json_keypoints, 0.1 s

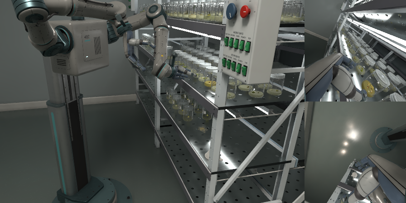R 466 -65 540, 89 22 -40, -34 -24 -91, 87, tips 15 -4 122, 21 99 121, 4 99 123, -12 99 120, -28 98 100. L 544 268 409, 76 58 -31, 62 -78 6, 76, tips 15 -2 122, 21 -93 122, 4 -93 123, -12 -94 120, -27 -93 103. Camera 940 -923 729, -43 83 -36, 88 47 0
{"right": {"points": [358.9, -91.9, 587.5, 484.1, -51.8, 588.6, 447.5, -78.0, 491.4], "thumb": [15.0, -3.5, 122.3], "index": [21.2, 98.7, 120.6], "middle": [4.0, 98.6, 122.9], "ring": [-12.4, 99.4, 119.7], "little": [-28.4, 98.0, 100.4]}, "left": {"points": [453.0, 198.3, 445.8, 573.4, 230.5, 411.9, 513.8, 305.1, 406.1], "thumb": [15.2, -2.2, 122.4], "index": [21.1, -92.7, 122.1], "middle": [4.0, -93.2, 123.1], "ring": [-12.5, -94.0, 119.8], "little": [-27.4, -92.9, 102.8]}}

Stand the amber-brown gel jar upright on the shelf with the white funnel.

{"right": {"points": [358.4, -91.0, 585.8, 484.3, -53.1, 588.2, 447.5, -77.1, 490.0], "thumb": [15.0, -3.6, 122.3], "index": [21.2, 99.2, 120.8], "ring": [-12.5, 99.4, 119.7], "little": [-28.4, 98.5, 100.4]}, "left": {"points": [454.4, 199.5, 443.0, 574.6, 230.4, 407.3, 517.1, 306.4, 406.8], "thumb": [15.3, -2.1, 122.4], "index": [21.2, -92.9, 122.2], "ring": [-12.5, -94.4, 119.7], "little": [-27.4, -92.9, 103.0]}}
